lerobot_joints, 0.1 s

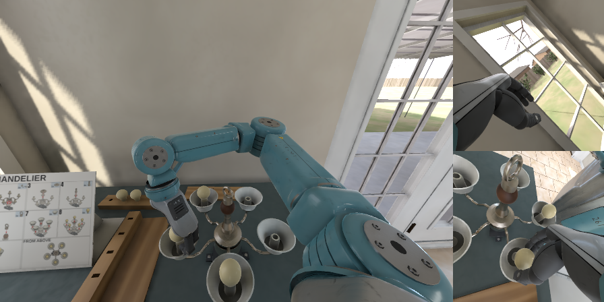R joints 116 50 -93 120 113 -95 -105, 413 -217 193, 42 -4 -91, -90 7 -42, 53, tips 15 13 124, 21 81 125, 4 80 125. L joints 154 43 -62 39 70 -87 -7, 534 472 699, 57 0 -82, -82 0 -57, 30, tips 16 -24 124, 21 -69 125, 4 -69 125. Torso joints 214. Base. Head -54 25. Camera 162 -75 540, 53 -74 -42, -81 -58 0
{"right_j1.pos": 115.8, "right_j2.pos": 50.3, "right_j3.pos": -93.3, "right_j4.pos": 120.4, "right_j5.pos": 112.6, "right_j6.pos": -95.0, "right_j7.pos": -104.6, "right_grip.pos": 55, "right_thumb_x.pos": 14.8, "right_thumb_y.pos": 12.8, "right_thumb_z.pos": 124.2, "right_index_x.pos": 21.2, "right_index_y.pos": 80.8, "right_index_z.pos": 125.4, "right_middle_x.pos": 3.8, "right_middle_y.pos": 80.2, "right_middle_z.pos": 125.4, "left_j1.pos": 154.3, "left_j2.pos": 42.8, "left_j3.pos": -61.8, "left_j4.pos": 39.0, "left_j5.pos": 69.8, "left_j6.pos": -87.5, "left_j7.pos": -6.7, "left_grip.pos": 31, "left_thumb_x.pos": 15.6, "left_thumb_y.pos": -24.5, "left_thumb_z.pos": 124.4, "left_index_x.pos": 21.0, "left_index_y.pos": -69.0, "left_index_z.pos": 125.5, "left_middle_x.pos": 3.7, "left_middle_y.pos": -69.1, "left_middle_z.pos": 125.4, "t1.pos": 213.7, "forward.pos": 0.0, "left.pos": 0.0, "turn_left.pos": 0.0, "pan.pos": -54.5, "tilt.pos": 25.0}

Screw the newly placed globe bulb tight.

{"right_j1.pos": 115.7, "right_j2.pos": 50.4, "right_j3.pos": -93.4, "right_j4.pos": 120.3, "right_j5.pos": 112.4, "right_j6.pos": -94.9, "right_j7.pos": -104.2, "right_grip.pos": 49, "right_thumb_x.pos": 14.8, "right_thumb_y.pos": 18.8, "right_thumb_z.pos": 124.2, "right_index_x.pos": 21.2, "right_index_y.pos": 75.8, "right_index_z.pos": 125.4, "right_middle_x.pos": 3.8, "right_middle_y.pos": 75.2, "right_middle_z.pos": 125.4, "left_j1.pos": 154.3, "left_j2.pos": 42.8, "left_j3.pos": -61.8, "left_j4.pos": 39.0, "left_j5.pos": 69.8, "left_j6.pos": -87.5, "left_j7.pos": -6.7, "left_grip.pos": 31, "left_thumb_x.pos": 15.6, "left_thumb_y.pos": -24.6, "left_thumb_z.pos": 124.4, "left_index_x.pos": 21.0, "left_index_y.pos": -69.0, "left_index_z.pos": 125.5, "left_middle_x.pos": 3.8, "left_middle_y.pos": -69.2, "left_middle_z.pos": 125.3, "t1.pos": 213.7, "forward.pos": 0.1, "left.pos": 0.2, "turn_left.pos": 0.0, "pan.pos": -54.4, "tilt.pos": 25.0}
